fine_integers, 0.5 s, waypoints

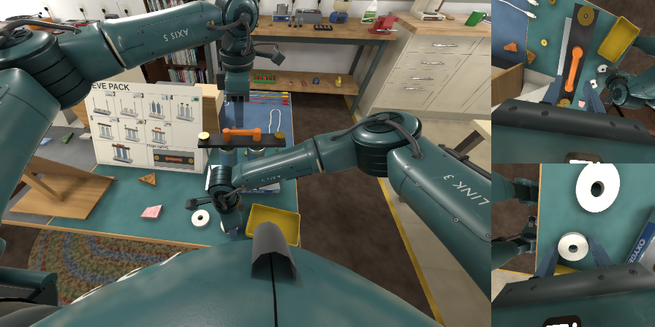R 347 81 817, 0 0 -100, 90 45 0, 58. L 512 65 1083, 0 0 -100, -99 -11 0, 40. Base. Head 6 49. Camera 107 8 1370, 66 7 -75, 10 -99 0
34662,8132,81658,-16541,-26701,-8,5800,51240,6476,108332,23369,-20957,38,4039,0,0,0,1011,8516

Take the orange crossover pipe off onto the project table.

34667,8131,81658,-16545,-26702,-4,6869,51380,6080,106783,23390,-20977,-13,4039,-6,-12,1,1006,8514
